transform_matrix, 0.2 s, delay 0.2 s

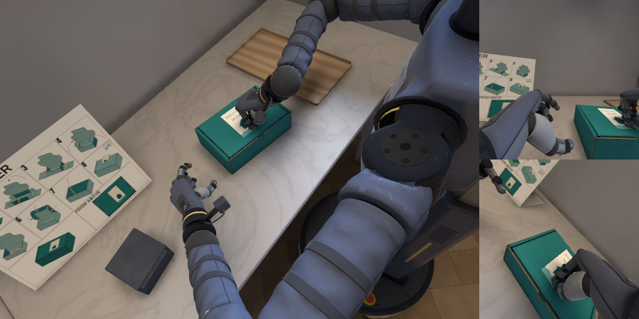R 450 47 101, -1 0 -100, 100 4 -1, 0, tips 14 40 124, 21 48 125, 4 50 125, -12 51 122, -27 53 109. L 479 267 128, 23 -78 -58, -92 3 -40, 42, tips 15 -8 125, 15 -85 126, 6 -44 74, -10 -40 66, -22 -39 59. Base. Camera 115 508 811, 36 -40 -84, -86 -50 -13
right matrix: -0.037 0.999 -0.008 0.450 0.999 0.037 -0.003 0.047 -0.003 -0.008 -1.000 0.101; gripper: 0.000; thumb: 0.014 0.040 0.124; index: 0.021 0.048 0.125; middle: 0.004 0.050 0.125; ring: -0.012 0.051 0.122; little: -0.027 0.053 0.109
left matrix: -0.327 -0.916 0.230 0.479 -0.624 0.027 -0.781 0.267 0.709 -0.399 -0.581 0.128; gripper: 0.042; thumb: 0.015 -0.008 0.125; index: 0.015 -0.085 0.126; middle: 0.006 -0.044 0.074; ring: -0.010 -0.040 0.066; little: -0.022 -0.039 0.059
base: 0.000 0.000 0.000

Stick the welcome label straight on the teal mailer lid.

right matrix: -0.036 0.999 -0.007 0.450 0.999 0.036 -0.002 0.047 -0.002 -0.007 -1.000 0.089; thumb: 0.016 0.054 0.118; index: 0.021 0.043 0.122; middle: 0.004 0.046 0.122; little: -0.028 0.053 0.109
left matrix: -0.327 -0.916 0.230 0.480 -0.624 0.027 -0.781 0.267 0.709 -0.399 -0.581 0.128; thumb: 0.014 -0.007 0.125; index: 0.016 -0.086 0.126; little: -0.021 -0.040 0.059
